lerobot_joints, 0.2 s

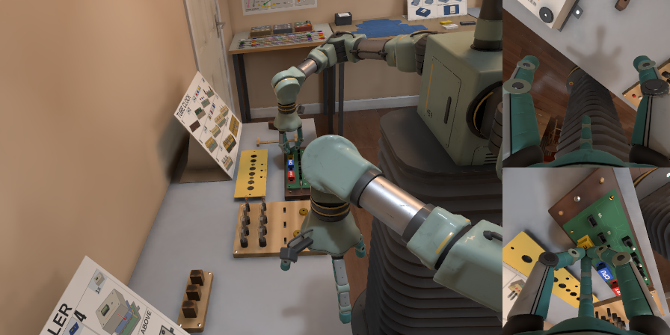R joints 79 59 -92 108 -129 97 84, 450 -325 60, 1 0 -100, -44 90 -1, 4, tips 0 -10 146, 9 4 145, -9 5 146. L joints 89 70 -77 120 -128 124 -14, 391 363 202, 0 0 -100, 94 -34 1, 142, tips 0 82 147, 71 -41 147, -71 -41 147. Torso joints 362. Base. Camera 445 815 732, 11 -83 -54, -99 -5 -11
{"right_j1.pos": 78.7, "right_j2.pos": 59.4, "right_j3.pos": -91.6, "right_j4.pos": 108.2, "right_j5.pos": -128.9, "right_j6.pos": 96.8, "right_j7.pos": 84.3, "right_grip.pos": 3, "right_thumb_x.pos": 0.0, "right_thumb_y.pos": -10.4, "right_thumb_z.pos": 145.7, "right_index_x.pos": 9.4, "right_index_y.pos": 4.3, "right_index_z.pos": 145.4, "right_middle_x.pos": -8.5, "right_middle_y.pos": 4.7, "right_middle_z.pos": 145.6, "left_j1.pos": 88.5, "left_j2.pos": 70.2, "left_j3.pos": -77.4, "left_j4.pos": 119.5, "left_j5.pos": -128.3, "left_j6.pos": 124.1, "left_j7.pos": -13.6, "left_grip.pos": 100, "left_thumb_x.pos": 0.0, "left_thumb_y.pos": 82.0, "left_thumb_z.pos": 146.6, "left_index_x.pos": 71.1, "left_index_y.pos": -41.0, "left_index_z.pos": 146.5, "left_middle_x.pos": -71.1, "left_middle_y.pos": -41.0, "left_middle_z.pos": 146.5, "t1.pos": 361.6, "forward.pos": 0.0, "left.pos": 0.0, "turn_left.pos": 0.0}

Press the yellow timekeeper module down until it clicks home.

{"right_j1.pos": 76.5, "right_j2.pos": 58.7, "right_j3.pos": -92.1, "right_j4.pos": 106.6, "right_j5.pos": -129.1, "right_j6.pos": 94.6, "right_j7.pos": 84.3, "right_grip.pos": 0, "right_thumb_x.pos": 0.0, "right_thumb_y.pos": -5.4, "right_thumb_z.pos": 143.7, "right_index_x.pos": 2.4, "right_index_y.pos": 1.3, "right_index_z.pos": 142.4, "right_middle_x.pos": -1.5, "right_middle_y.pos": 0.7, "right_middle_z.pos": 142.6, "left_j1.pos": 88.7, "left_j2.pos": 69.7, "left_j3.pos": -77.6, "left_j4.pos": 119.0, "left_j5.pos": -128.5, "left_j6.pos": 124.4, "left_j7.pos": -13.8, "left_grip.pos": 100, "left_thumb_x.pos": 0.0, "left_thumb_y.pos": 82.0, "left_thumb_z.pos": 146.6, "left_index_x.pos": 71.1, "left_index_y.pos": -41.0, "left_index_z.pos": 146.5, "left_middle_x.pos": -71.1, "left_middle_y.pos": -41.0, "left_middle_z.pos": 146.5, "t1.pos": 360.7, "forward.pos": 0.1, "left.pos": 0.1, "turn_left.pos": 0.0}
